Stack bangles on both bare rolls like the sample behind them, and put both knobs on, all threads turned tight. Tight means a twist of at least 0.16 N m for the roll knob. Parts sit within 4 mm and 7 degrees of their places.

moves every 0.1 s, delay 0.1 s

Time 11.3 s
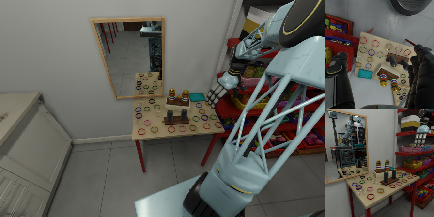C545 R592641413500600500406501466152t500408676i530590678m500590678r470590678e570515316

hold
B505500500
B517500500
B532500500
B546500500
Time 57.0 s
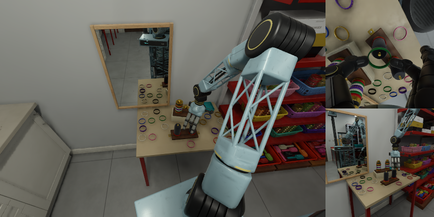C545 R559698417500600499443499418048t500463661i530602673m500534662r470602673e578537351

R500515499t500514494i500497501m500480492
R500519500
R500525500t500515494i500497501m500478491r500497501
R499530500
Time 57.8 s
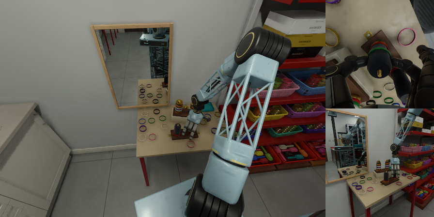C545 R559718417499600499443498418048t500463661i530595675m500534662r470597676e578548363

R499519500t500504498m500494498r500501500e495511512
R500513499t500500501i500500499m500500501r500502499e497508508
R499507499t500499500i500500499m500501501e498504504
Rt500499501m500501502e499501501
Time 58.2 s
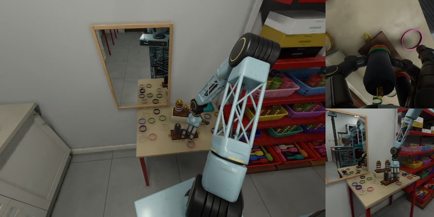C545 R558725417499600499443498418048t500462661i530595676m500534662r470597676e576554368

R500500500t500499502i500501500m500502503r500501500
Rt500496507i500502499m500504506r500502499
Rt500493509i500510495m500505507r500510495
Rt500493507i500515492m500504505r500517490
Rt500496503i500521488r500519488
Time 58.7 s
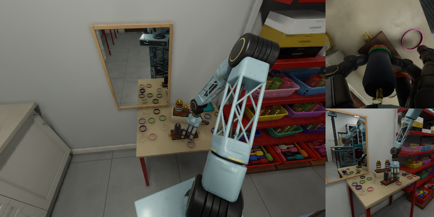C545 R558725417499600499443499418058t500458667i530598674m500539669r470600674e576554369

R500497500t500501500i500515491m500501501r500516489
R500487500t500501499i500512492r500511491
R500473500t500503498i500507494m500501500r500507494
R500459500t500502498i500505496
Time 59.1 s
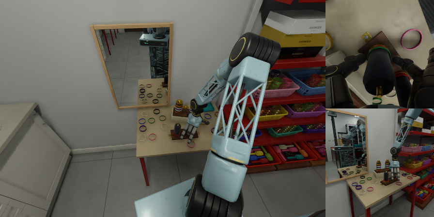C545 R559722417500600499443499418064t500454670i530621660m500541671r470621660e576550365

R500450500i500504496
R497445500
R493444499t500501497i500503497m500498497r500501499
R485446498t500502500m500497500r500500499
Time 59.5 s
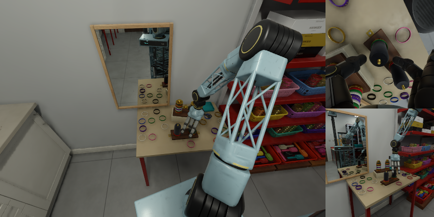C545 R558704417500600499443499418062t500456669i530622660m500542671r470624658e577540355

R476449498t500506499i500501499m500491498r500496504
R466456500499500501500t500501499i500504497m500499500r500501500
R457464502t500503500i500502498m500495498r500498502
R450476507t500505499i500498501m500492497r500495504
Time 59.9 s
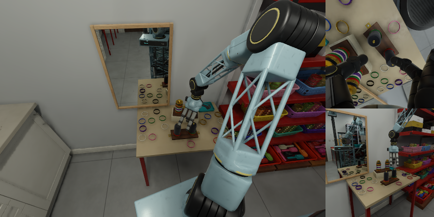C545 R547681416499600499443499418053t500460667i530622660m500536669r470623658e570527342

R446488512t500498499i500502498m500503499r500502498
R447501518r500503497
R450511523
R455520528
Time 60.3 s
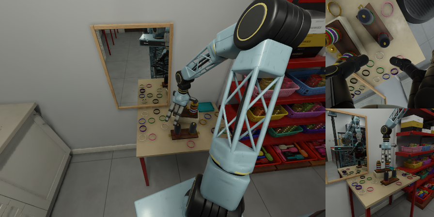C545 R528677421499600499443499418052t500461666i530623658m500536668r470623658e563528346

R460526532
R467532534
R472535535
R477539535
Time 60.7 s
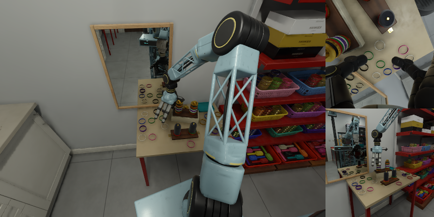C545 R511687433499600498443498418057t500459666i530624657m500539668r470624657e554540362

R481541536
R485544535
R489545533
R492546528
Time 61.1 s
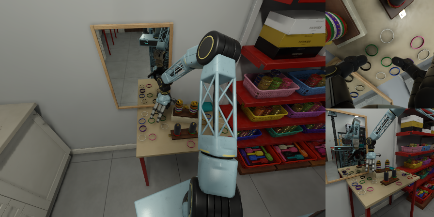C545 R503704448499600497443497418057t500459666i530624657m500539668r470624657e548557378

R496545523
R498539514
R500530508
R502516503
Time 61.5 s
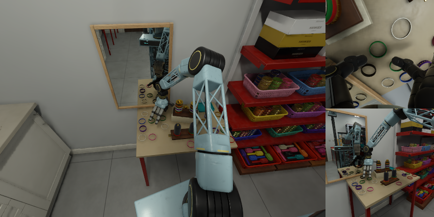C545 R500722457499600497443497418057t500459666i530624657m500539668r470624657e544574388

hold
hold
hold
R499508499
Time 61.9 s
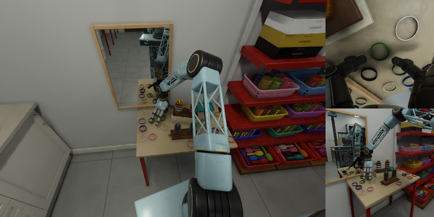C545 R500726459499600499443498418057t500459666i530624657m500539668r470624657e544576390

R499516498
R499521498500500499500
R500519500
R500514500
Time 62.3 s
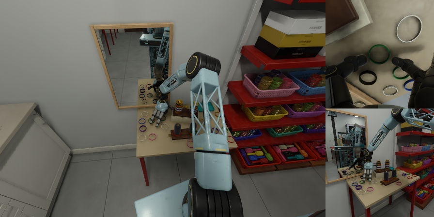C545 R500731458499600499443498418057t500459666i530624657m500539668r470624657e543580391

R501509500
hold
Rt500499500
hold
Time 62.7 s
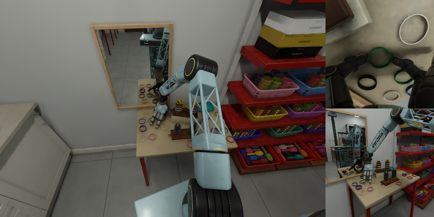C545 R500735458500600499443499418057t500459665i530624657m500539668r470624657e541582392

R500503499t500501497m500499497
Rt500504493m500495492
hold
Rt500503499m500500501
